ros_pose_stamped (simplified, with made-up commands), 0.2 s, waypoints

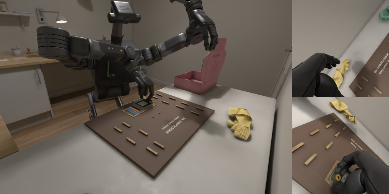R 413 43 804, -1 -1 -100, 88 48 -1, 19, tips 14 30 124, 24 63 125, 7 64 125, -10 40 62, -22 41 56. L 542 209 1067, 0 0 -100, -100 0 0, 96, tips 15 12 123, 21 -106 124, 4 -106 125, -13 -107 122, -28 -104 102. Camera 1016 -289 1121, -79 44 -42, 47 88 4
right_pose: {position: {x: 0.4129, y: 0.0431, z: 0.8044}, orientation: {x: -0.511, y: -0.860, z: 0.006, w: 0.002}}
right_gripper: {position: 0.0186}
right_thumb: {thumb_x: 0.0145, thumb_y: 0.0298, thumb_z: 0.1241}
right_index: {index_x: 0.0241, index_y: 0.0628, index_z: 0.1250}
right_middle: {middle_x: 0.0066, middle_y: 0.0641, middle_z: 0.1249}
right_ring: {ring_x: -0.0096, ring_y: 0.0400, ring_z: 0.0621}
right_little: {little_x: -0.0221, little_y: 0.0408, little_z: 0.0564}
left_pose: {position: {x: 0.5422, y: 0.2091, z: 1.0668}, orientation: {x: 0.708, y: -0.707, z: 0.000, w: 0.002}}
left_gripper: {position: 0.0960}
left_thumb: {thumb_x: 0.0151, thumb_y: 0.0120, thumb_z: 0.1231}
left_index: {index_x: 0.0211, index_y: -0.1057, index_z: 0.1242}
left_middle: {middle_x: 0.0040, middle_y: -0.1062, middle_z: 0.1253}
left_ring: {ring_x: -0.0125, ring_y: -0.1069, ring_z: 0.1215}
left_little: {little_x: -0.0281, little_y: -0.1044, little_z: 0.1022}

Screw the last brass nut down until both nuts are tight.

right_pose: {position: {x: 0.4141, y: 0.0428, z: 0.8044}, orientation: {x: -0.321, y: -0.947, z: 0.004, w: 0.004}}
right_gripper: {position: 0.0179}
right_thumb: {thumb_x: 0.0145, thumb_y: 0.0302, thumb_z: 0.1238}
right_index: {index_x: 0.0241, index_y: 0.0633, index_z: 0.1250}
right_middle: {middle_x: 0.0066, middle_y: 0.0642, middle_z: 0.1249}
right_ring: {ring_x: -0.0097, ring_y: 0.0402, ring_z: 0.0634}
right_little: {little_x: -0.0221, little_y: 0.0408, little_z: 0.0574}
left_pose: {position: {x: 0.5418, y: 0.2092, z: 1.0670}, orientation: {x: 0.707, y: -0.707, z: 0.000, w: 0.001}}
